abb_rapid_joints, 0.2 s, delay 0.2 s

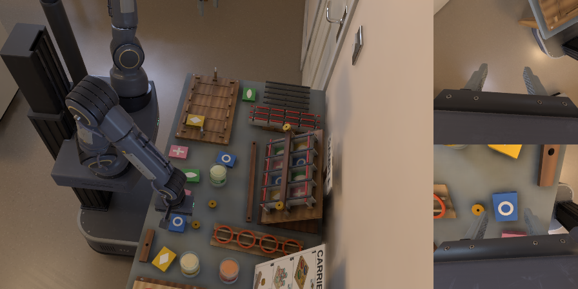R joints -22 16 -49 127 -11 34 75, 317 -331 54, 0 0 -100, -100 4 0, 65. L joints 23 1 -11 95 -17 74 -71, 321 473 223, 0 0 -100, -64 -77 0, 65. Torso joints 468. Base. Camera 482 -830 1245, -5 55 -83, 99 11 1
T_ROB_R: MoveAbsJ [-22.0,16.5,-49.2,126.6,-10.6,34.1,75.4], vmax, fine, tool0;
T_ROB_R: g_MoveTo 65.2;
T_ROB_L: MoveAbsJ [23.4,0.7,-11.0,94.9,-16.9,73.7,-70.8], vmax, fine, tool0;
T_ROB_L: g_MoveTo 65.0;
Set_torso [467.5];
Set_base [0.0,0.0,0.0];

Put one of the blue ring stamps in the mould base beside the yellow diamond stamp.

T_ROB_R: MoveAbsJ [-15.9,21.6,-45.4,127.7,-6.2,27.6,71.2], vmax, fine, tool0;
Set_base [0.0,0.1,0.0];
